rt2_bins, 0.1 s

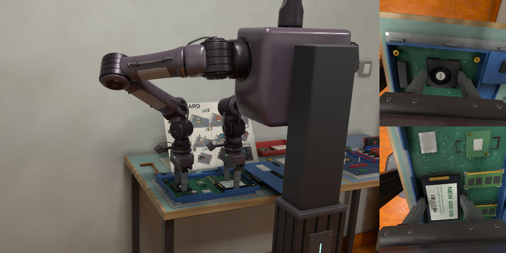R 271 50 34, 0 -1 -100, 100 1 0, 69. L 317 235 30, 0 0 -100, 100 0 0, 61. Base. Camera -911 690 570, 90 -36 -24, -36 -93 2

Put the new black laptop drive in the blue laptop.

0 128 128 127 128 128 128 118 128 128 128 128 128 128 137 128 128 128
